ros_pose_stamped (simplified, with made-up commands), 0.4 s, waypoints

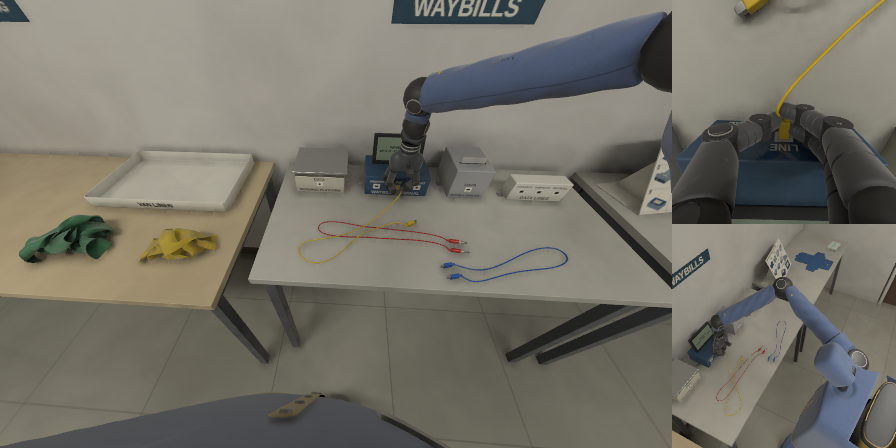R 887 -59 58, 8 1 -100, -14 99 0, 0, tips 0 -14 175, 15 0 174, -15 17 178. Base. Camera 132 13 637, 66 16 -73, 22 -97 0
pose: {position: {x: 0.8870, y: -0.0591, z: 0.0577}, orientation: {x: -0.068, y: 0.997, z: 0.004, w: 0.038}}
gripper: {position: 0.0000}
thumb: {thumb_x: 0.0000, thumb_y: -0.0139, thumb_z: 0.1749}
index: {index_x: 0.0152, index_y: 0.0002, index_z: 0.1742}
middle: {middle_x: -0.0152, middle_y: 0.0169, middle_z: 0.1776}
base: {forward: 0.0000, left: 0.0000, turn_left: 0.000}

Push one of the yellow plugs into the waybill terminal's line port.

pose: {position: {x: 0.8887, y: -0.0575, z: 0.0575}, orientation: {x: -0.066, y: 0.997, z: 0.005, w: 0.042}}
thumb: {thumb_x: 0.0000, thumb_y: 0.0165, thumb_z: 0.1574}
index: {index_x: 0.0152, index_y: -0.0160, index_z: 0.1650}
middle: {middle_x: -0.0152, middle_y: -0.0105, middle_z: 0.1655}
base: {forward: 0.0002, left: 0.0001, turn_left: 0.001}
